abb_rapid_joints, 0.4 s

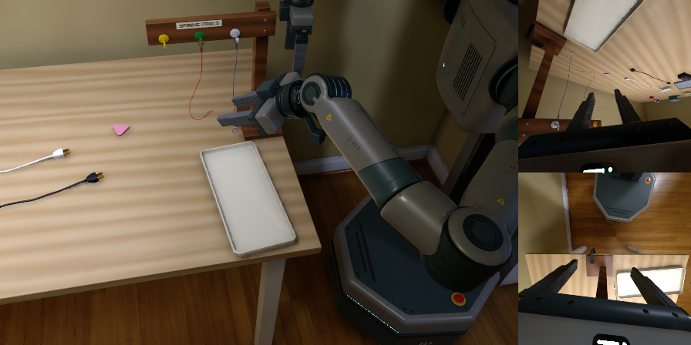R joints 113 30 -99 114 -71 84 -99, 512 -99 226, 0 0 -100, 0 100 0, 128. L joints 93 53 -82 119 70 -50 44, 676 139 272, 61 -52 -60, 56 82 -15, 48. Torso joints 626. Camera 713 943 987, -9 -66 -75, -100 7 5
T_ROB_R: MoveAbsJ [113.3,30.2,-99.4,114.2,-70.7,84.5,-98.6], vmax, fine, tool0;
T_ROB_R: g_MoveTo 128.0;
T_ROB_L: MoveAbsJ [93.0,53.5,-82.4,118.9,70.0,-50.4,43.8], vmax, fine, tool0;
T_ROB_L: g_MoveTo 48.0;
Set_torso [626.2];

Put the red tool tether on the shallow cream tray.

T_ROB_R: MoveAbsJ [113.5,30.2,-99.2,114.1,-70.5,84.6,-98.7], vmax, fine, tool0;
T_ROB_L: MoveAbsJ [84.1,46.8,-78.6,116.8,50.8,-34.4,44.9], vmax, fine, tool0;
T_ROB_L: g_MoveTo 32.0;
Set_torso [623.9];
